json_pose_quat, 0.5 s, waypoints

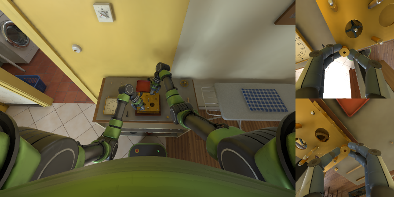R 572 -58 136, 0 0 -100, 79 -62 0, 16, tips 0 -18 144, 12 16 146, -12 14 146. L 436 75 118, 0 0 -100, -45 -89 0, 18, tips 0 20 145, 12 -16 147, -12 -16 147. Base. Head 0 63. Camera 99 0 953, 45 0 -89, 0 -100 0
{"right": {"position": [0.572, -0.058, 0.136], "rotation": [0.001, 0.900, 0.436, 0.000], "gripper": 0.016, "thumb": [0.000, -0.018, 0.144], "index": [0.012, 0.016, 0.146], "middle": [-0.012, 0.014, 0.146]}, "left": {"position": [0.436, 0.075, 0.118], "rotation": [0.002, -0.973, 0.230, 0.000], "gripper": 0.018, "thumb": [0.000, 0.020, 0.145], "index": [0.012, -0.016, 0.147], "middle": [-0.012, -0.016, 0.147]}, "base": [0.000, 0.000, 0.000], "head": [0.001, 1.099]}

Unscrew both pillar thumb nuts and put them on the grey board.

{"right": {"gripper": 0.002, "thumb": [0.000, -0.010, 0.141], "index": [0.012, 0.009, 0.143], "middle": [-0.012, 0.009, 0.144]}, "left": {"position": [0.437, 0.075, 0.118], "rotation": [0.001, -0.938, -0.346, 0.000], "gripper": 0.002, "thumb": [0.000, 0.009, 0.142], "index": [0.012, -0.006, 0.144], "middle": [-0.012, -0.008, 0.144]}}
